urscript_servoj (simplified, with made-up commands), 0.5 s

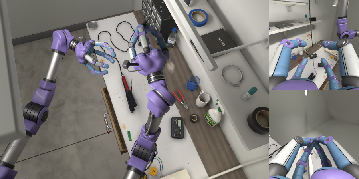R joints 80 7 90 65 -85 91, 736 -171 1715, 84 52 16, 46 -84 30, 4, tips 0 -12 178, 12 -1 178, -1 11 179, -12 1 178. L joints 80 0 35 127 -125 110, 756 -5 1373, -12 -97 -19, -75 -4 66, 80, tips 0 50 179, 50 0 179, 0 -50 179, -50 0 178. Camera 178 -304 2380, 43 11 -90, 31 -95 3
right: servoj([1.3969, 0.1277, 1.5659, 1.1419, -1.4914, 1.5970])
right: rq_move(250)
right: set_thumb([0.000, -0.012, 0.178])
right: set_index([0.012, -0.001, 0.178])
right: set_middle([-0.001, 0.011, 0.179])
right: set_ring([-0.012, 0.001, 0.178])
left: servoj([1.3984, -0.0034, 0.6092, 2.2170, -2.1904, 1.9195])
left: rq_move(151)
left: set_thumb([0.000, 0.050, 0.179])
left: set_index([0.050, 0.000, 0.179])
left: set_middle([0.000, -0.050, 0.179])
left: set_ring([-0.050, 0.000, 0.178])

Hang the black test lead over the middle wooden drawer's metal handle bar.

right: servoj([1.4704, 0.1082, 1.5096, 1.0576, -1.3911, 1.6159])
right: rq_move(255)
right: set_thumb([-0.001, -0.001, 0.172])
right: set_index([-0.005, 0.009, 0.167])
right: set_middle([0.005, -0.009, 0.166])
right: set_ring([0.008, -0.007, 0.165])
left: servoj([1.4668, -0.0096, 0.5243, 2.2072, -2.1765, 1.8986])
